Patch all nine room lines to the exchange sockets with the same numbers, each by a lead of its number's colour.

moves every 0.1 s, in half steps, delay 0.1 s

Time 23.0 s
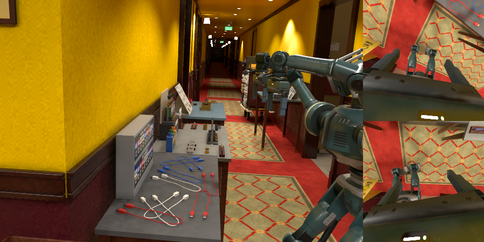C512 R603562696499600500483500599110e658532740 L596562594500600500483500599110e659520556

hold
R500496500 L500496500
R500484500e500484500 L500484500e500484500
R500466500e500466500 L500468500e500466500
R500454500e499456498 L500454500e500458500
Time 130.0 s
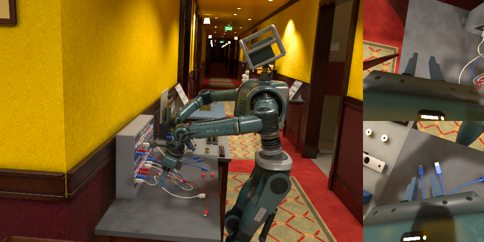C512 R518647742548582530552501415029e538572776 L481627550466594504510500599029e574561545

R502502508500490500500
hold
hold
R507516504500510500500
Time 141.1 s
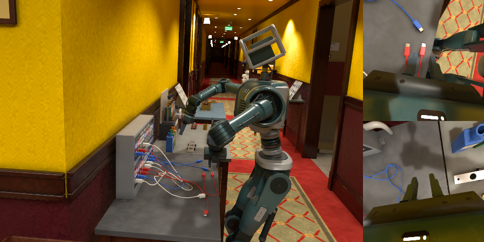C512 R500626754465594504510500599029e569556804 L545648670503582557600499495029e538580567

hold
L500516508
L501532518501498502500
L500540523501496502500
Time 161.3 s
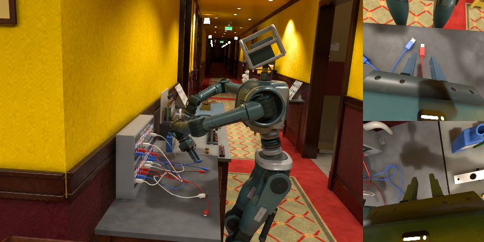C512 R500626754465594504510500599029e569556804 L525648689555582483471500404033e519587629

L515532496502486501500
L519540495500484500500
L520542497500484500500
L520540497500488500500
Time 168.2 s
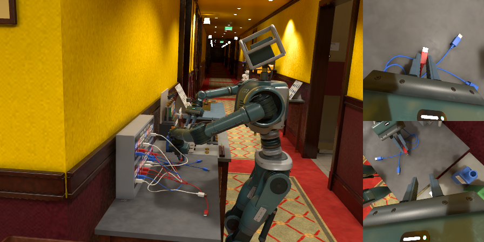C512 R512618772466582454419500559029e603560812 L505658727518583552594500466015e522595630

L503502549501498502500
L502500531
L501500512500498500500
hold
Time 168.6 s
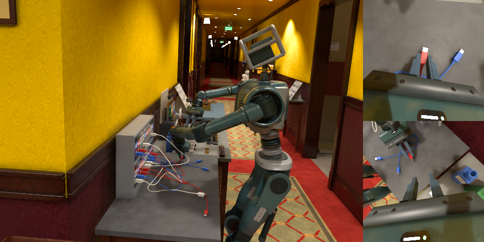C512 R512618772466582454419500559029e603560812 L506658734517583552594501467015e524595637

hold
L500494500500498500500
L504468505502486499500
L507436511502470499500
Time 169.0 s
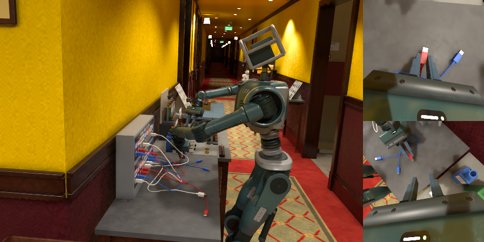C512 R512618772466582454419500559029e603560812 L506657735516583553595501470015e524595637

L507412511504456499500
L505402505503446497500e472446473
L501404496503442497500
L496412485501440498500
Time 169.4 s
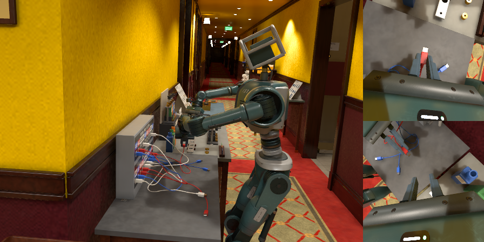C512 R512618772466582454419500559029e603561812 L507635736494582557599501510015e517584629

L491420474501438498500
L486426464502440499500
L480434451500440500500
L477442438499438498500
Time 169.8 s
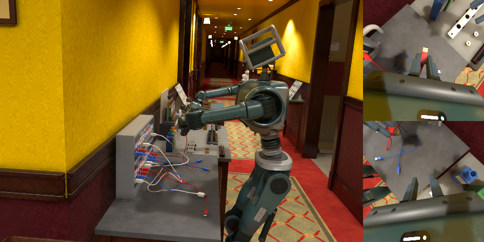C512 R512618772466582454419500559029e603561812 L504620729472581551588500548015e515578626

L470452423499440498500e494474471
L465464410499442498500e495476460
L462474400499444498500e498484449
L460484393499448498500e502488448
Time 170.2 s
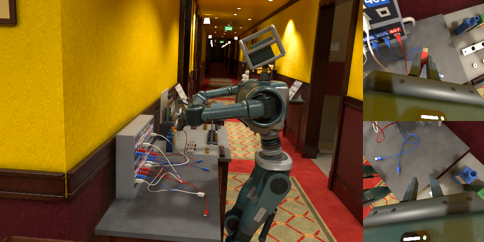C512 R512618772466582454419500559029e603561812 L497610711453582534557499582015e514572619

L457492396498454499500
L454498401498458499500
L451504412500462500500
L446510426500468500500
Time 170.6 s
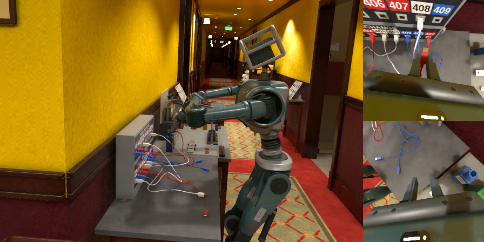C512 R512618772466582454419500559029e603561812 L487608689445582515526499597015e515571607

L442518450500478500500
L440524471500486500500
L449524489
L462520498500498500500e498502509
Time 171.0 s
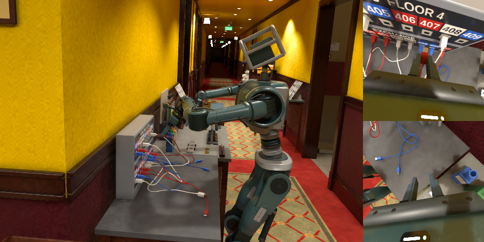C512 R512618772466582454419500559029e603561812 L474612679444582507511499599015e517573601

L480512501e498496507
hold
hold
hold
L490498503
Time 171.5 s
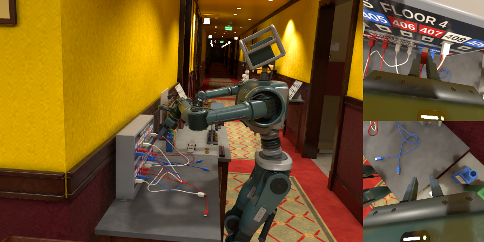C512 R512618772466582454419500559029e603561812 L471615679444582507511499599015e517573602

L480496503
L480496503
L484500502498500501500
L484502500
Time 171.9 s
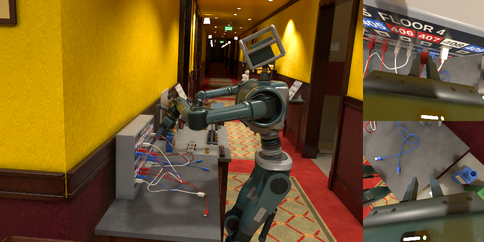C512 R512618772466582454419500559029e603561812 L467614680444582507511499599015e516573603

L484504500
L482502501
L480502501
L472502504
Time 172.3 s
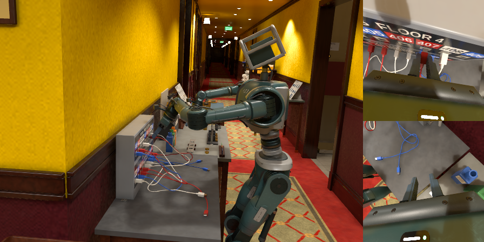C512 R512618772466582454419500559029e603561812 L464614680444582506511500599015e516573604

L466502503
L469502502
R496502501500500500500
hold
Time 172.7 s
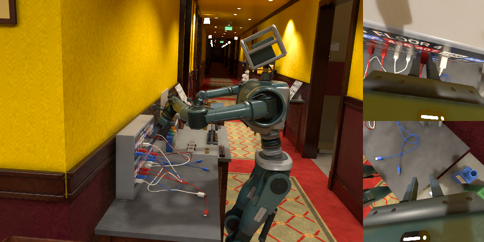C512 R513617772465582454419499559029e603561812 L462614680445583505510500599015e516573606

hold
R494504502 L488500501
L500500500
L502500499
hold
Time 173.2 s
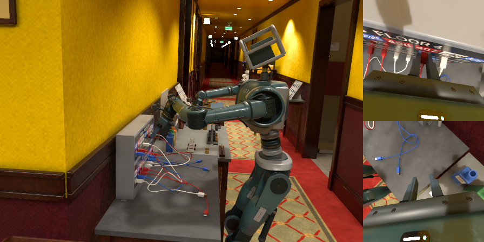C512 R512618772465582454419499559029e603561812 L462614680444583506510500599015e516573605

hold
L502498499500500500518
hold
hold
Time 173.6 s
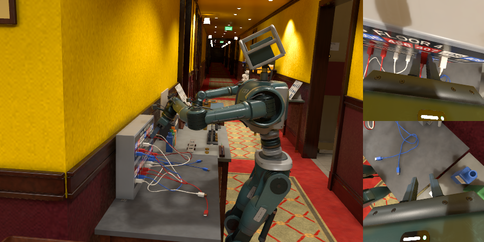C512 R512618772465582454419499559029e603561812 L462614680444582506511500599016e516573605

L500500500
hold
hold
L510486499
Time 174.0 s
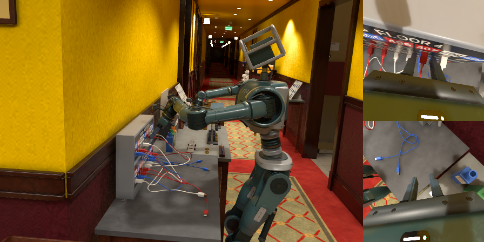C512 R512618772465582454419499559029e603561812 L462614680444582506510500599033e516573605

L525458499
L542436493500506500500e500468479
L555428483500516500500e507464457
L562442468500530500500e518474431
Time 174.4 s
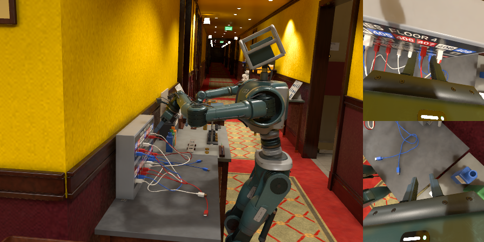C512 R512618772465582454419499559029e603561812 L469604679444582508514500599033e516569602

L562470456500546500500e534490406
L559492451500556500500
L555504450499560498500
L553508450499560498500
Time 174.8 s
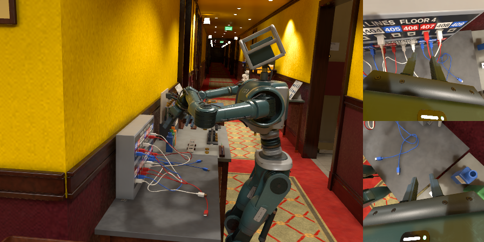C512 R512618772465582454419499559029e603560812 L483598669450582527548500588033e523566584

L552508448500560500500
L550510447500558500500
L548514447500558500500
L546516448500560500500
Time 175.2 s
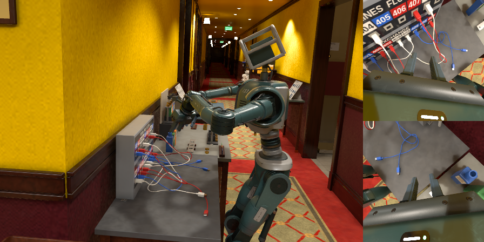C512 R512618772465582454419499559029e603560812 L494600657467582547582500558033e538567564

L543518447500560500500
L539518446500560500500
L535522445499560498500
L532526443499560498500
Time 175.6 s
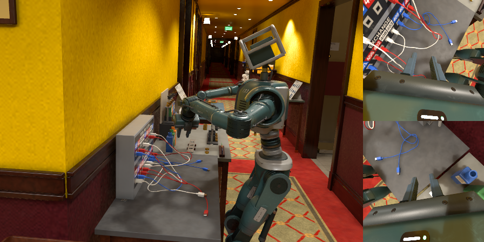C512 R512618772465582454419499559029e603560812 L503604645491582557599500516033e551568554

L530528444500560500500
L528530443500560500500
L525530441500560500500
L525530441500560500500
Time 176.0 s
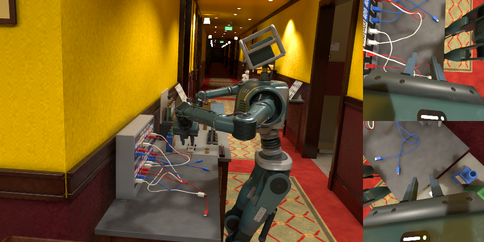C512 R512618772465582454419499559029e603560812 L510610632517582555596499471033e556569552

L525530441499560502500e491498505
L523534442499560502500e491502505
L521538442500558500500e488508508
L521552447499560498500e484514511
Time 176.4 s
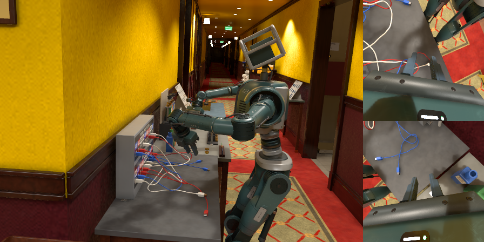C512 R512618772465582454419499559029e603561812 L515617619539582542573500431033e555570552

L516564454498560501500e478522517
L511582466498558501500
L509596479501554502500
L505594488501546502500
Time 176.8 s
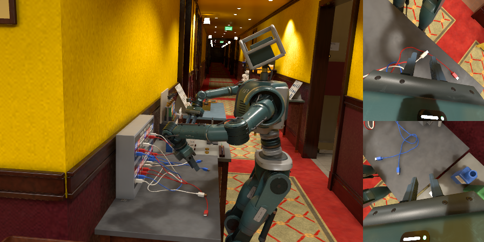C512 R512618772465582454419499559029e604561812 L518633610554582521536500407033e550575556

L501578496500534500500
L499552498500520500500
L500524500
L500506500499502502500
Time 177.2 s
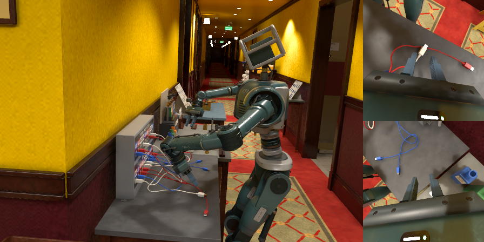C512 R512618772465582454419499559029e603561812 L518648609557581509514500401033e545582561

hold
hold
hold
L509512502501500502500
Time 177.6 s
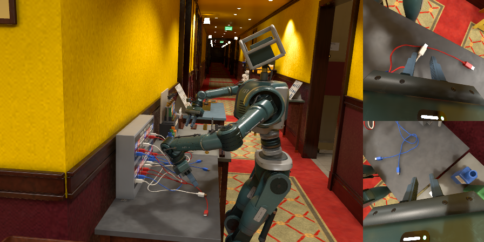C512 R512618772465582454419499559029e603561812 L518648609557582508514500401033e545582561

L518528505501502504500
L524536506499504504500
L524538506499504504500
L520536505
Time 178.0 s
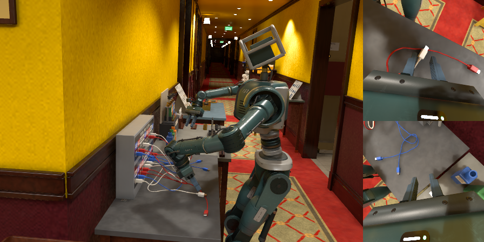C512 R512618772465582454419499559029e603561812 L522655610555583507512500401033e547584561

L518530503501502502500
L511522501
L506516500
L504508501
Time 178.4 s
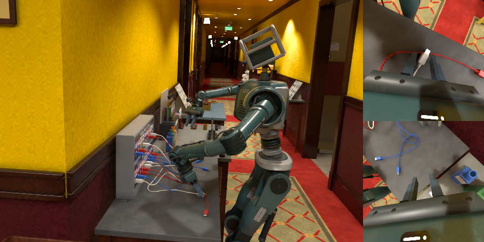C512 R512618772465582454419499559029e603561812 L526661611554584506511501401033e549586561

hold
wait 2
L498502499
L496504499500500500467
hold
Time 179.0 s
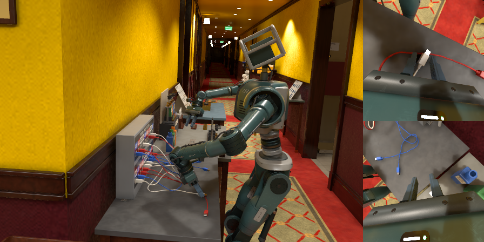C512 R512618772465582454419499559029e603561812 L526661611554584506511501401033e549586561

hold
hold
hold
hold
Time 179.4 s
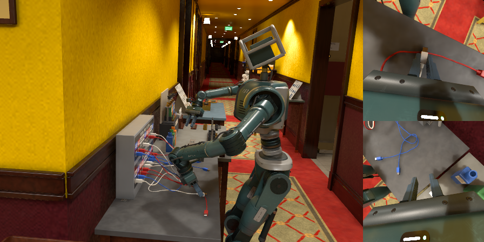C512 R512618772465582454419499559029e603561812 L526662611554584506511501401015e548586561

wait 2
L496484499e495486497
L491462498500498500500
L489442497499490498500
L488432493499480498500
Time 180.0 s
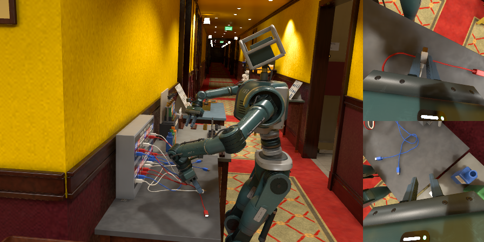C512 R512618772465582454419499559029e603561812 L524656610553584507512501401015e548584560

L485428490501464498500
L487430489501448498500
L484438494501442498500
L482446501501440498500
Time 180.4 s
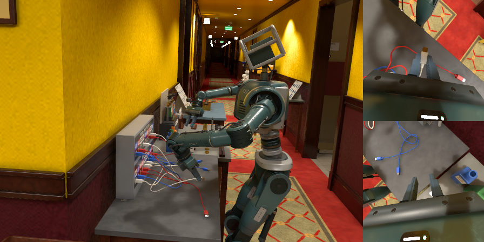C512 R512618772465582454419499559029e603561812 L521641608550583524543500410015e553577555

L479448506501440498500
L475450509501440498500
L475454513501442498500
L473454514502442499500
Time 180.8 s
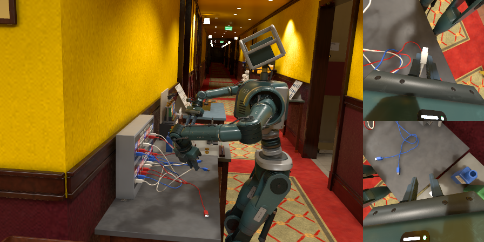C512 R512618772465582454419499559029e603561812 L516629610535582545578500438015e561572550

L471458514500440500500
L469462515500440500500
L467464517502440499500
L467468517502442499500
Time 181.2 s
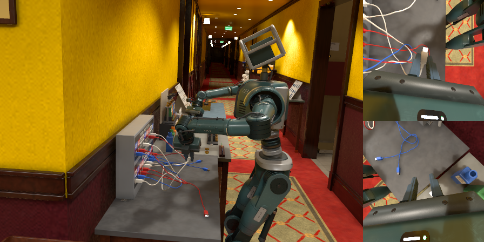C512 R512618772465582454419499559029e603561812 L509619614509582557599500485015e569566546

L466472518502442499500
L464474518502440499500
L464478518500440500500
L466480518501440502500
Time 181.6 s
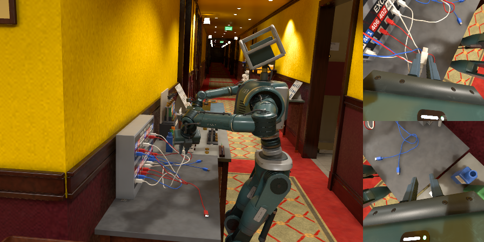C512 R512618772465582454419499559029e603561812 L502614617486582556597499525015e572564545

L464482518501440502500
L464484518502440499500
L462488519502440499500
L461492517500440500500e460508511
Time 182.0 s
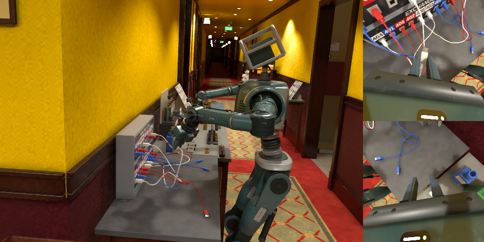C512 R512618772465582454419499559029e603561812 L494610622462581545576500565015e571564546

L461498517501440502500
L459502518501440502500
L453510517502438499500
L442514516502440501500
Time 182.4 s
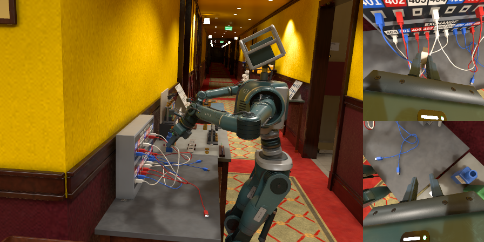C512 R512618772465582454419499559029e603561812 L485610626446581524540500592015e560568550

L434518516501454502500
L431518513500470500500
L442514508500486500500
L457508503
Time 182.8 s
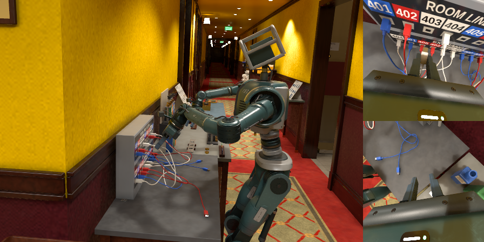C512 R512618772465582454419499559029e603561812 L470614629441581507511499599015e544575560

L478504502
hold
L500500500
hold
hold
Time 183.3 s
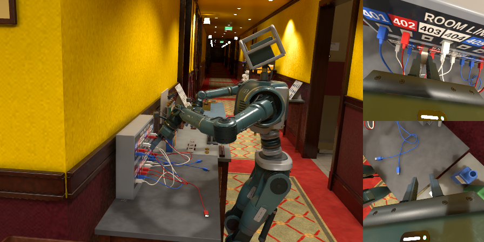C512 R512618772465582454419499559029e604561812 L466615629441580507510500599015e541576563

L490498501
L480498503
L478498504
L482500501
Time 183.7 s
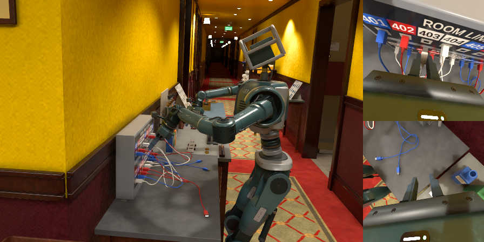C512 R512618772465582454419499559029e604561812 L463614630441580507510499599015e540576564

L485502500
L485502500
L482502501
L478500504
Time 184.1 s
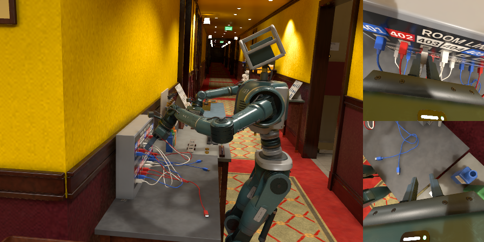C512 R512618772465582454419499559029e604561812 L460615630441580507510499599015e538576566

L474500503e487496512
L468500503e487494512
L469500502
hold
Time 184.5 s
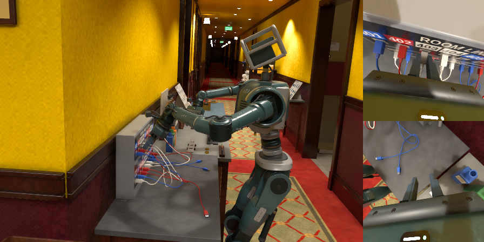C512 R513617772465582454419499559029e603561812 L458615630443582506511500599015e536576568

L473500501502498506500
hold
L480500501
L490500501
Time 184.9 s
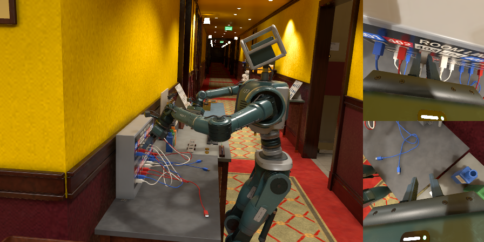C512 R513618772465582454419499559029e604561812 L457615630443582506510500600015e535576569

L501498498
L504498499
hold
L502498499
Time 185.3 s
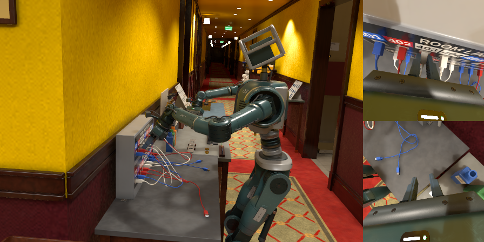C512 R512618772465582454419499559029e603561812 L457615630441581506510500599015e536576567

hold
L502498499500500500514
hold
hold
hold
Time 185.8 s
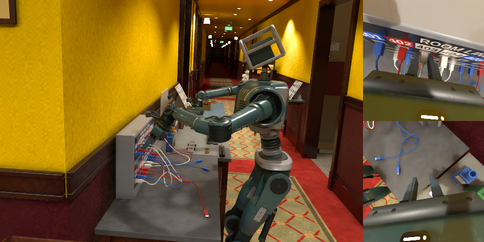C512 R512618772465582454419499559029e603561812 L457614630441580506510500599025e536576567

L504496499
L518470499
L538446494500498500500
L561444479500486500500
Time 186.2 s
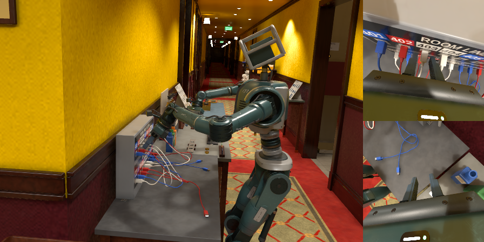C512 R512618772465582454419499559029e603561812 L459612630441580506510500599029e537575566

L575460463500472500500
L580500443499454498500
L578538431499442498500
L575558425499438498500e533510478
